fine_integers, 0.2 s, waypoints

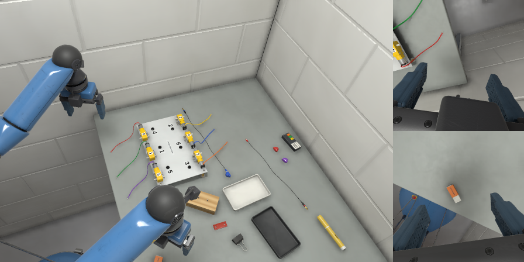R 512 -74 192, 5 2 -100, 63 -78 2, 94. L 393 408 192, 3 1 -100, -89 45 -2, 94. Base. Camera 419 -319 983, 29 54 -79, 92 -38 8
51150,-7362,19204,-29592,-10487,-844,9400,39320,40842,19217,-16305,26527,-98,9400,0,0,0

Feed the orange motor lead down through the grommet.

51149,-7359,19249,-29592,-10487,-859,9400,39334,40837,19253,-16301,26525,-100,9400,170,1,0
